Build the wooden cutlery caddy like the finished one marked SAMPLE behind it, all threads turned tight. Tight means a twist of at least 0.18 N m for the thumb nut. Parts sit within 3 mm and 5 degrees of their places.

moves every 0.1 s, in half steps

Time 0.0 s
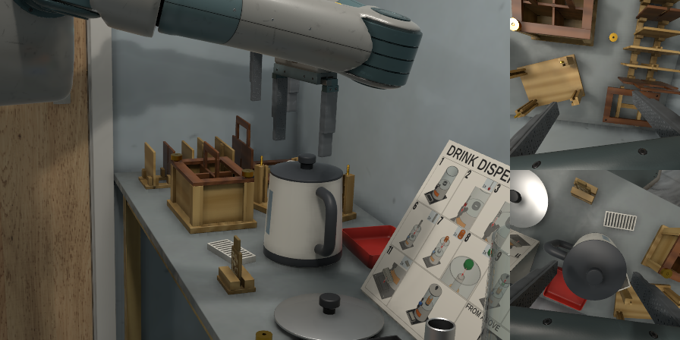C516 R525601626500600500444500583128e544543543 L515601723500600500444500583128e430542716

R498498499 L498498499
B502496502
B508487508
B517474516
B525462524
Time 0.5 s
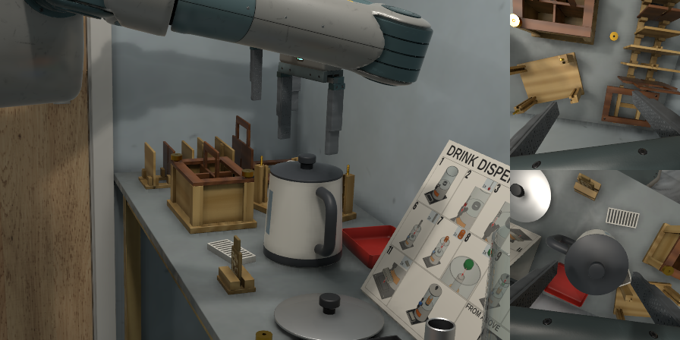C516 R529600627500600500441500581128e550543544 L516601724500600500441500581128e432542714

L507500493 B531454529
B534450531
B534450531
B531453529
B526461525
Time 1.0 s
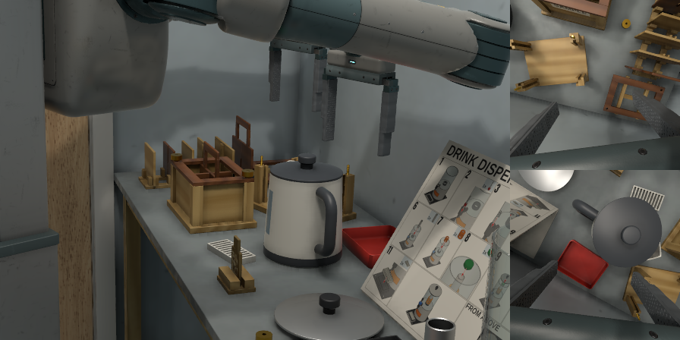C516 R552601630499600500433500574128e579543551 L528601726500600500433500574128e444542708

B519471519
B511484511
hold
hold
hold
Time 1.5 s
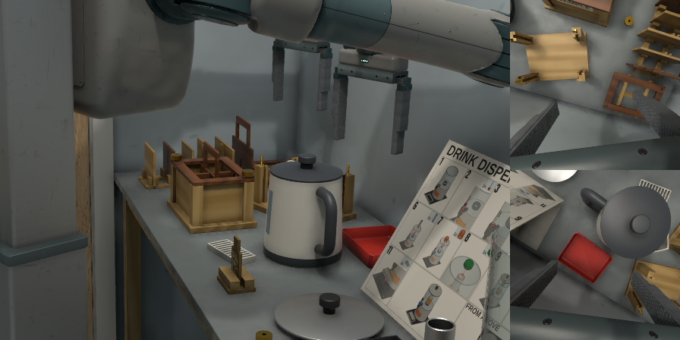C516 R556601632500600500431500572128e589543554 L529601727500600500431500573128e447542706

hold
hold
hold
hold
hold
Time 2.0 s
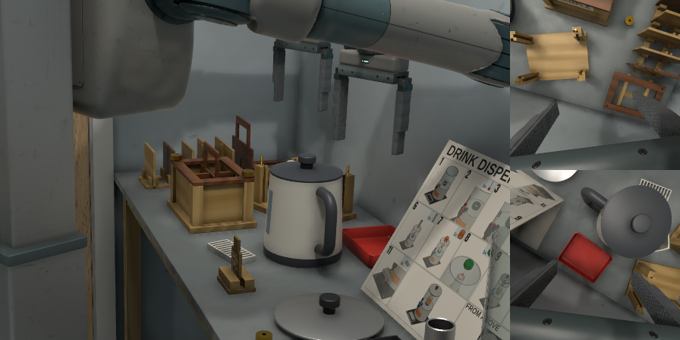C516 R557601632500600500431500573128e589543554 L530601727500600500431500573128e448542706

hold
hold
hold
hold
R493490483500496500500 L493484500500502500460
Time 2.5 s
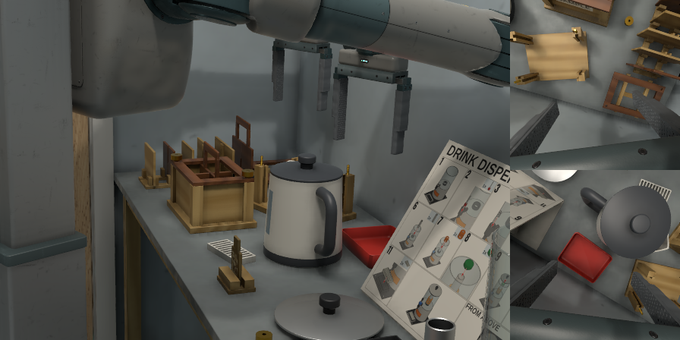C516 R556601632500600500431500572128e589543554 L530601727500600500431500573123e447542706

R484482464500492500500 L485472504500504500460
R473468439500488500500 L473468507500514500460
R463460422500482500500 L462476512500524500460
R458452408500476500500 L451488517500536500460
R455450401500474500500e521450444 L442500522500546500486
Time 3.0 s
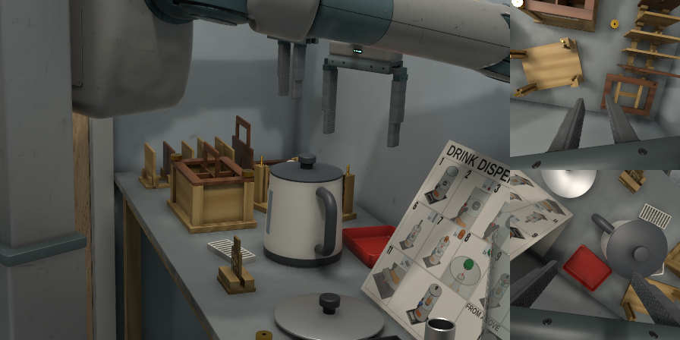C516 R550594618500600500423500564128e591540546 L523597729500600500443500582034e442541708

R455448399499472502500e521442439 L435510525500556500500
R455448399499472502500 L430518526500564500500
R453450400497474500500 L426524528500574500500
R457454405497476500500 L422530530500580500500
R464460423497482500500 L419532531500586500500
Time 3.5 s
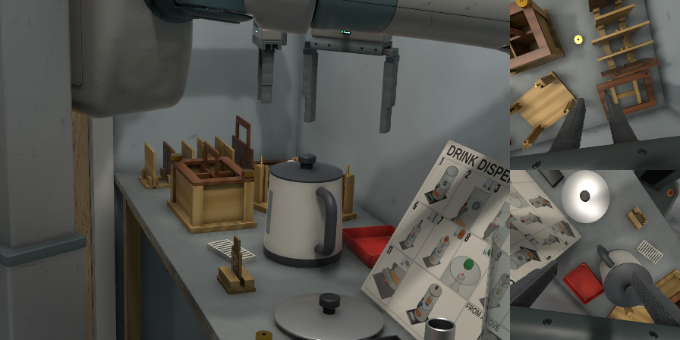C516 R541584598501600500412500548128e595530535 L508602736500600500491500600034e428542712

R473470441499486502500 L418532532500588500500
R483482466 L419532531500590500500
L419532531500588500500
L422532530500586500500e437498506
R500498497 L423534528500584500500
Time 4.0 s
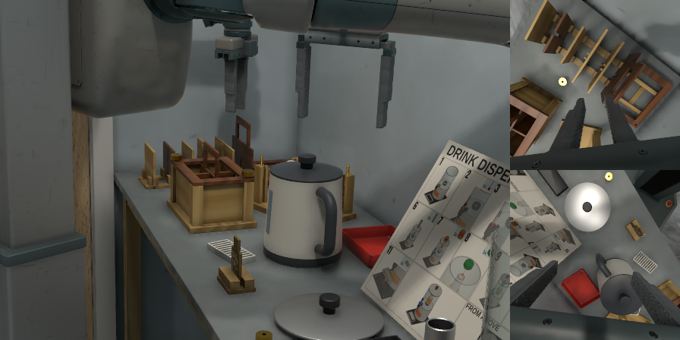C516 R539581592500600500410500544128e595528531 L491609742500600500553500585034e412543714

L429534528500578500500
L434534524500572500500
L439536523500564500500
L443538521500560500500
L450542518500554500500
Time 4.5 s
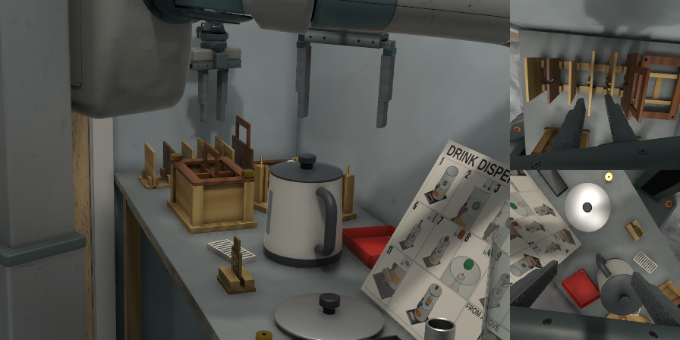C516 R539581592500600500410500544128e595528531 L478617748500600500587500549034e401544714

L458546514501548498500
L471548509500532500500
L482546504
L492530501
L497516498
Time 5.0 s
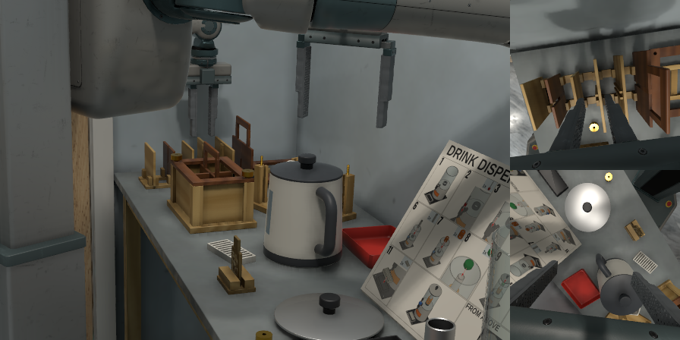C516 R539581592500600500410500544128e595528531 L473627750500600499595500532034e397547713

hold
L500498497
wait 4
R498498496 L501494496
hold
hold
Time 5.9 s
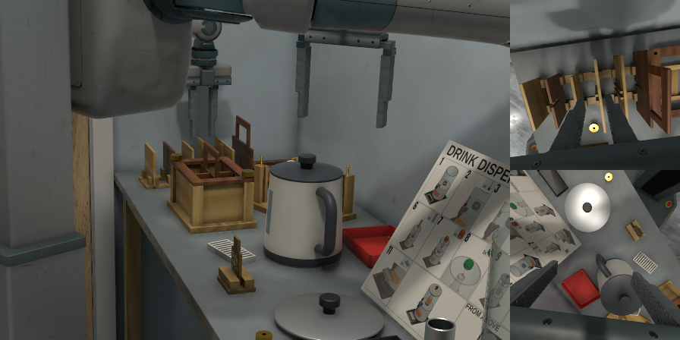C516 R539581592500600500410500544128e595528531 L473627750500600499595500533034e397547713

hold
R500498497
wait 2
L505506493
L511516491501500498500
L513528492
L509536494
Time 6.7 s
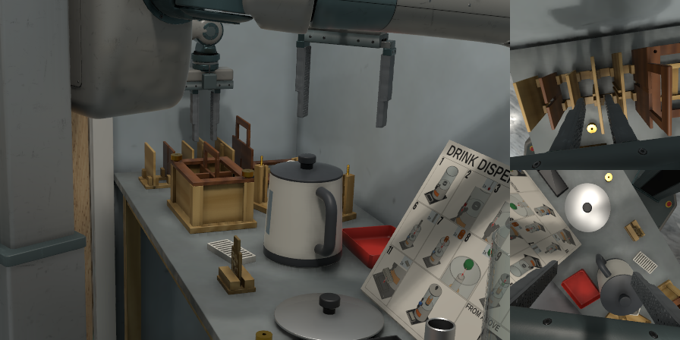C516 R539581592500600500410500544128e595528531 L475630749500600500595500533034e398548712

L505548496
L501558496502500501500
L500558497e519522494
L498548499
L498530499
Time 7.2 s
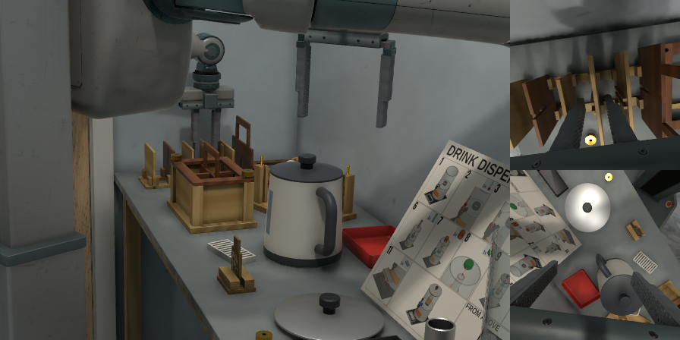C516 R539581592500600500410500544128e595528531 L475641749500600500595500533034e401553711

hold
hold
hold
L500478497
L500458497
L501436498
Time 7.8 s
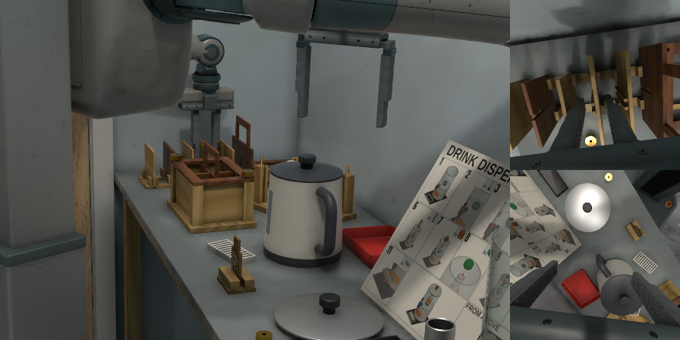C516 R539581592500600500410500544128e595528531 L475640749500600500594500533034e400553711

L500428497
L498430499
L498436499
L500458497
hold
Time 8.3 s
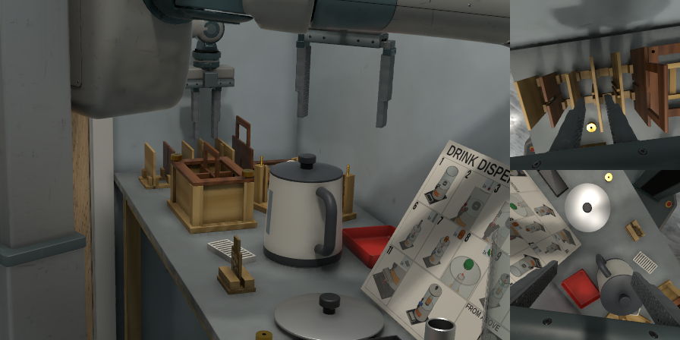C516 R539581592500600500410500544128e595528531 L475627749500600501595500533034e398547713

L500494497
hold
L500500497
hold
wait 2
L499514502
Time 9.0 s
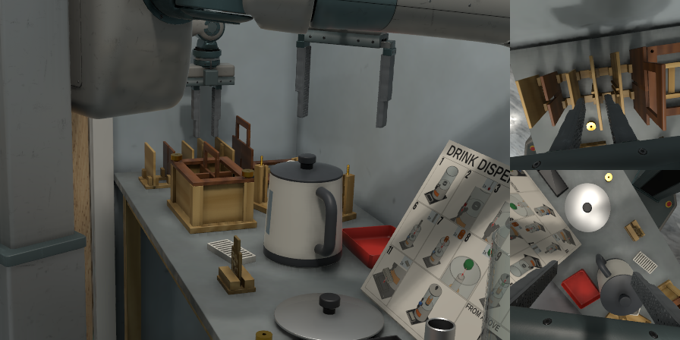C516 R539581592500600500410500544128e595528531 L475627749500600500595500533034e398547713

L498532506
L498554506
L500566503
L498568499
L498560499
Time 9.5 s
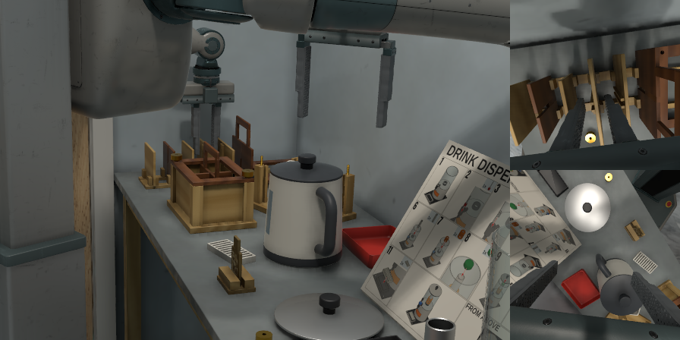C516 R539581592500600500410500544128e595528531 L475639750500600500595500533034e401552711

L500536497
L500516497
hold
hold
hold
L500498497500502500466
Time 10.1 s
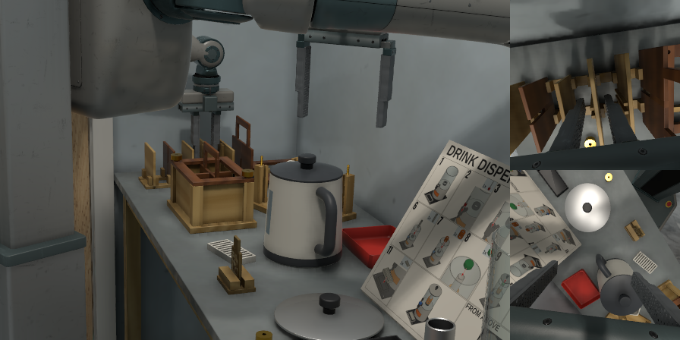C516 R539581592500600500410500544128e595528531 L475642750500600500595500533034e401554711

hold
hold
hold
L500488497
L500468497
L498444499e494472508
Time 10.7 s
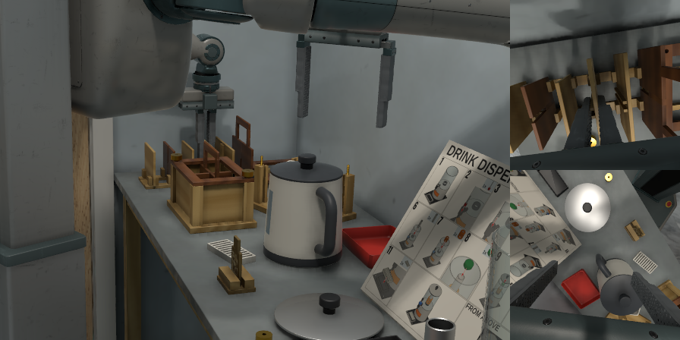C516 R539581592500600500410500544128e595528531 L475640750500600500595500532011e401554711

L498420499e492462511
L501408498e492456511
L503406495
L511412488500498500500
L522420479500496500500
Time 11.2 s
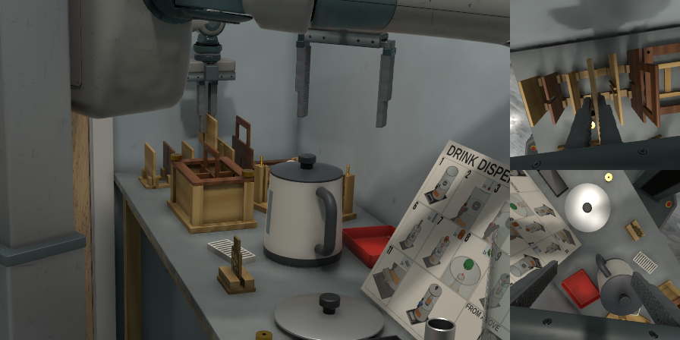C516 R539581592500600500410500544128e595528531 L476622749500600501595500532011e398545713

L538428468500492500500
L554434455500490500500
L574440442500488500500
L590446429500488500500
L601452420499486502500
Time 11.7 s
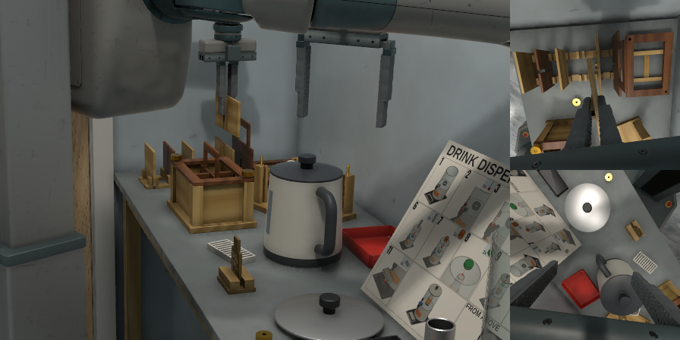C516 R539581592500600500410500544128e595528531 L490609738500600501592499540011e406542714

L609456413500484500500
L613460411500482500500e605492491
L613460411500482500500
L611460410498482499500
L611460410498482499500
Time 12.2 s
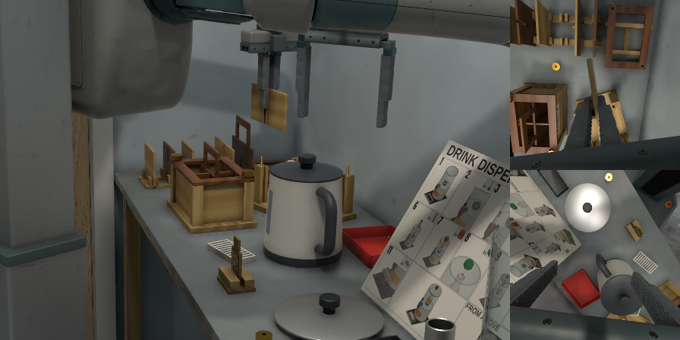C516 R539581592500600500410500544128e595528531 L514601720500600500586500551011e427541712

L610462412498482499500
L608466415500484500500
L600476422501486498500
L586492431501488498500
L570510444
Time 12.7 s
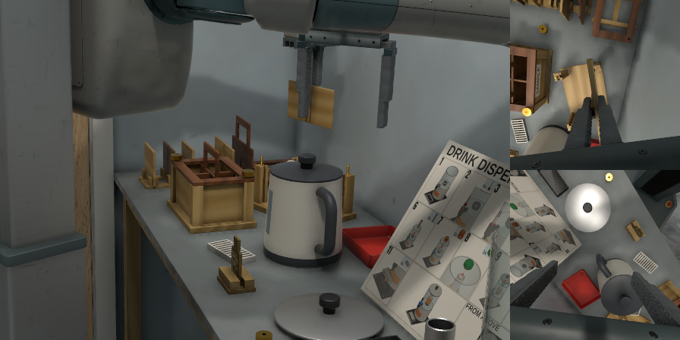C516 R539581591500600500410500544128e595528531 L536596704500600500580500560011e449540706

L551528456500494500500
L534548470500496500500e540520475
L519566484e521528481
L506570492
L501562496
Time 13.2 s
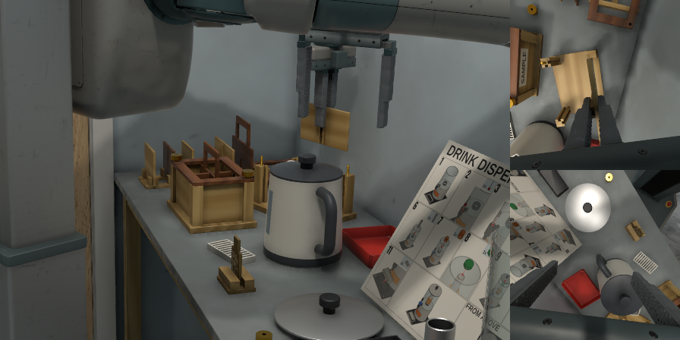C516 R539581591500600500410500544128e595528531 L542607699499600500578500562011e457544701

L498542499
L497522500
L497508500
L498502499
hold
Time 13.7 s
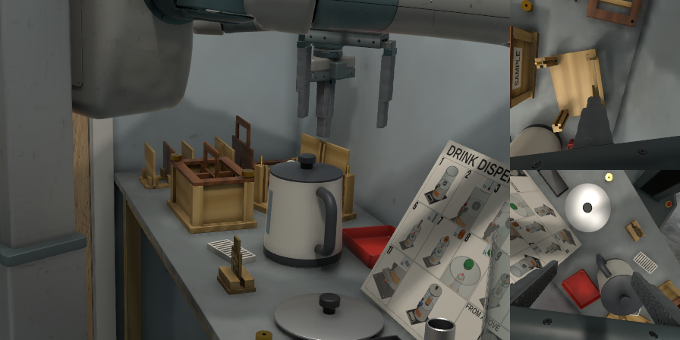C516 R539581591500600500410500544128e595528531 L542613699500600500578500562000e457547700

hold
hold
hold
hold
L497516500
L499536502
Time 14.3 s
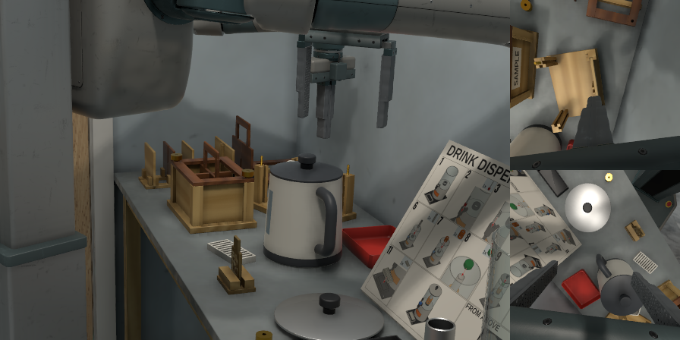C516 R539581591500600500410500544128e595528531 L542613699500600500578500562000e457547700

L499560502
L499570502
L499568502
L499558502
L499542502
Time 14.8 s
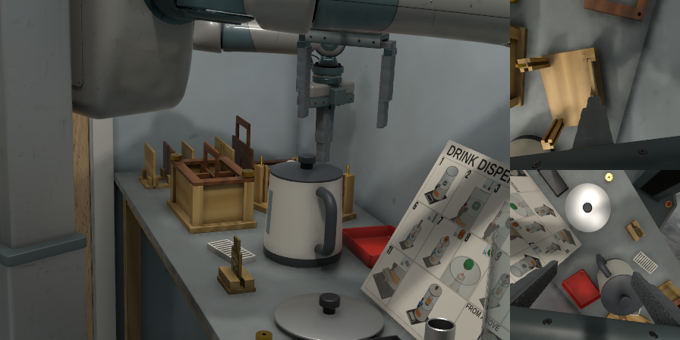C516 R539581591500600500410500544128e595528531 L543628700500600500578500562000e457554697

L497526500
L498514499
L498504499
hold
hold
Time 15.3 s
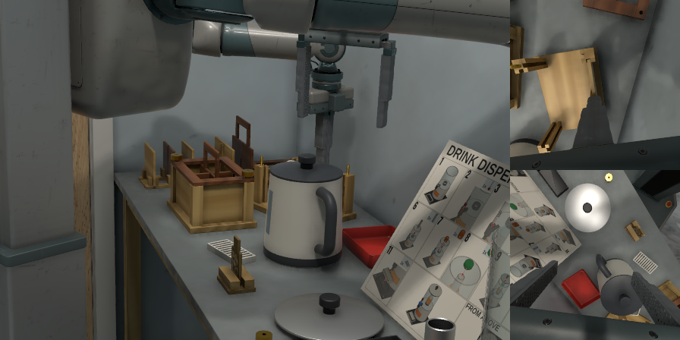C516 R539581591500600500410500544128e595528531 L543630700500600500578500562000e457556696

L493486503500496500534
L489470509500492500500
L479458519500478500500
L470454525500464500500
L459462532500452500500
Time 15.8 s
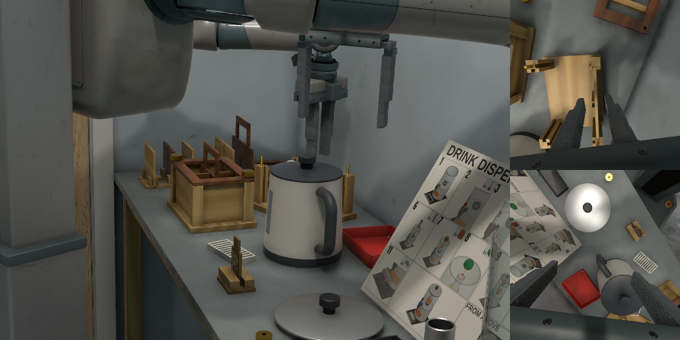C516 R539581591500600500410500544128e595528531 L540625702500600500571500570034e455554699

L455466539500444500500
L450472545500434500500e459490522
L445476549500426500500e456492523
L443480552500420500500e452494522
L440482553500418500500
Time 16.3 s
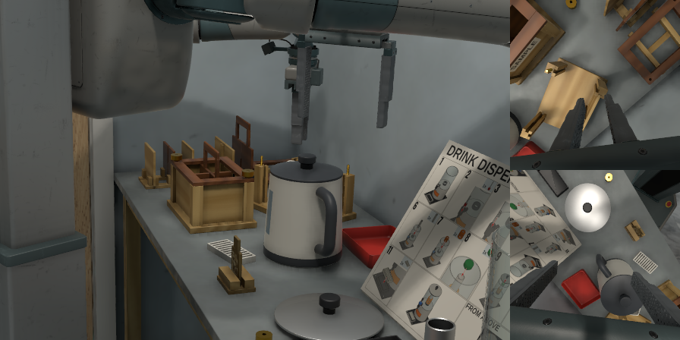C516 R539581591500600500410500544128e595528531 L529619713500600500524500597034e445552704

L440484553500416500500
L442484554500414500500
L443486552500414500500
L443486552500414500500
L443486552500412500500
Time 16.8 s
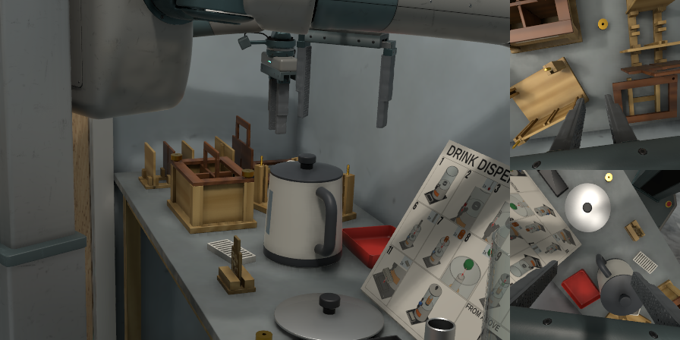C516 R539581592500600500410500544128e595528531 L516616724500600500462500593034e434553708

L444486551500412500500
L444484551500412500500
L443484552500414500500e463494510
L441486551500414500500
L442486554500416500500
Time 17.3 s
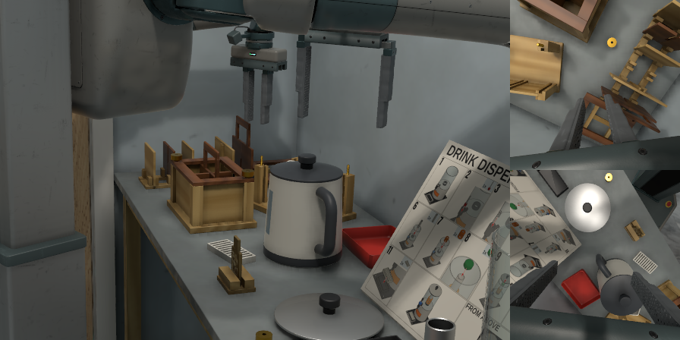C516 R539581592500600500410500544128e595528531 L505613736500600500414500551034e424553710

L445488549500420500500
L446490548500426500500
L451494544500432500500
L453498542500438500500
L456504540500444500500
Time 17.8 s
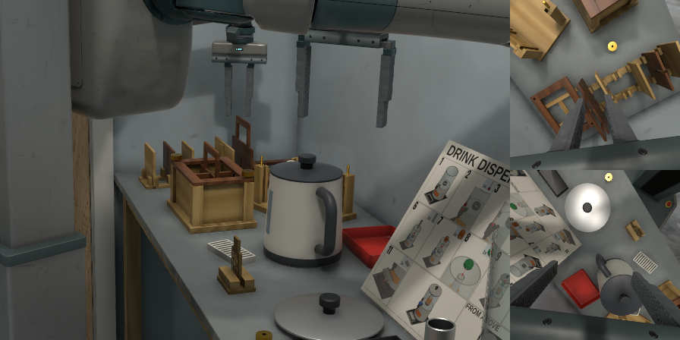C516 R539581592500600500410500544128e595528531 L494612746500600500400500501034e417553711

L459508537502448501500
L461516534502452501500
L466524527502458501500
L475538521500468500500e493510495
L481552516500480500500
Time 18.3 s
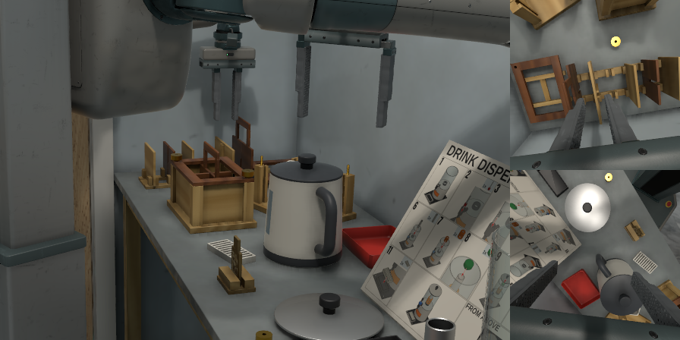C516 R539580592500600500410500544128e595528531 L487618753500600500405500470034e413555711

L489558509
L493556503
L498538499
L500520497
L500504497
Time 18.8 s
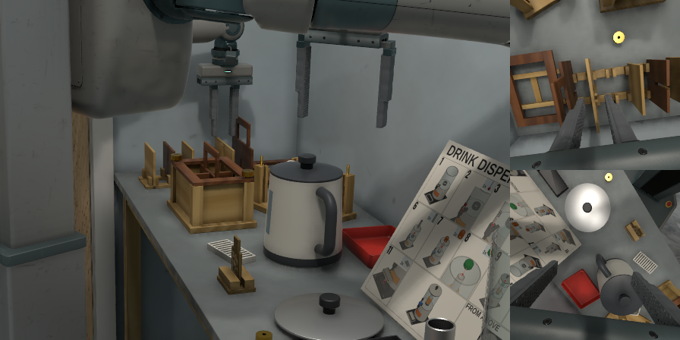C516 R539581592500600500410500544128e595528531 L486627754500600500405499468034e413558709

hold
L500498497
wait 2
L500514497
L500532497
L500556497
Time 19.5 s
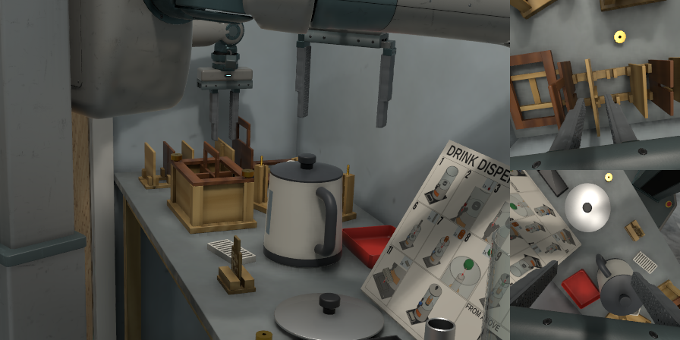C516 R539581592500600500410500544128e595528531 L486630754500600500405500468034e413559709

L498568499
L498566499
L500554497
L500532497
hold
